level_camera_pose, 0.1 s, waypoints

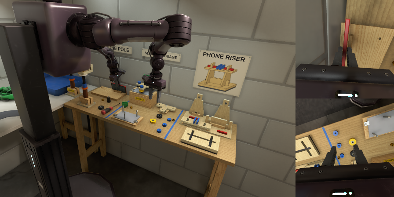R 61 437 893, 0 100 0, -79 0 62, 43. L -223 553 1364, 15 94 31, -41 34 -85, 11. Base. Camera 649, 2 44 90, 100 -5 0
R515609473500600500421500562043 L444638591515594531459534415011 B500500500

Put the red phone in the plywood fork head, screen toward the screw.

L443636589515594530459534415009
